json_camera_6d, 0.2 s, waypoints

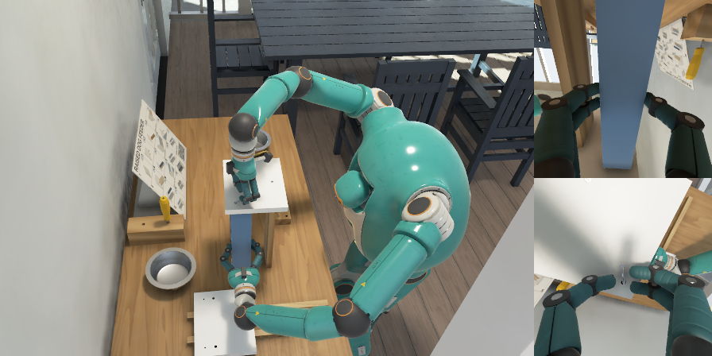R -66 48 1264, -4 73 68, 47 62 -63, 16, tips 0 -18 130, 12 16 131, -12 16 131. L -79 212 1396, -11 -69 72, -99 6 -9, 53, tips 0 34 145, 12 -35 146, -12 -36 146. Base. Camera 1283, 4 -73 -68
{"right": {"position": [-0.066, 0.048, 1.264], "rotation": [0.881, -0.299, 0.366, 0.471, 0.617, -0.631], "gripper": 0.016, "thumb": [0.000, -0.018, 0.130], "index": [0.012, 0.016, 0.131], "middle": [-0.012, 0.016, 0.131]}, "left": {"position": [-0.079, 0.212, 1.396], "rotation": [-0.018, 0.722, 0.692, -0.994, 0.064, -0.093], "gripper": 0.053, "thumb": [0.000, 0.034, 0.145], "index": [0.012, -0.035, 0.146], "middle": [-0.012, -0.036, 0.146]}, "base": [0.000, 0.000, 0.000]}

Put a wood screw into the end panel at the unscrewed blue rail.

{"right": {"position": [-0.067, 0.050, 1.266], "rotation": [0.877, -0.304, 0.372, 0.479, 0.614, -0.627], "gripper": 0.016, "thumb": [0.000, -0.017, 0.130], "index": [0.012, 0.016, 0.131], "middle": [-0.012, 0.016, 0.131]}, "left": {"position": [-0.080, 0.213, 1.396], "rotation": [-0.015, 0.722, 0.691, -0.994, 0.067, -0.090], "gripper": 0.038, "thumb": [0.000, -0.006, 0.129], "index": [0.012, -0.004, 0.137], "middle": [-0.012, -0.002, 0.134]}, "base": [0.000, 0.000, 0.000]}
